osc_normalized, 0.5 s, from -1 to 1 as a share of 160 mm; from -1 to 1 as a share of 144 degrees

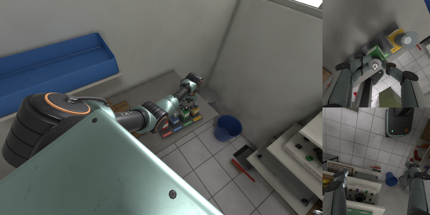R 376 -404 367, 0 0 -100, 0 100 0, 126, tips 0 -75 146, 12 74 147, -12 74 147. L 602 243 149, 0 0 -100, 48 -88 0, 20, tips 0 19 145, 12 -18 146, -12 -19 147. Base. Head 40 55. Camera 110 44 875, 44 37 -82, 64 -77 0

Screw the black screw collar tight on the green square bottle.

[0.000, 0.000, 0.000, 0.000, 0.000, 0.000, -1.00, 0.000, 0.000, 0.000, 0.000, 0.000, 0.000, 0.000, 0.000, 0.000, -0.014, 0.001, -0.001, -0.001, 0.000, -0.417, 0.92, 0.000, -0.017, -0.006, 0.000, 0.009, -0.003, 0.000, 0.009, -0.003, 0.000, 0.000, 0.000, 0.000, 0.000]
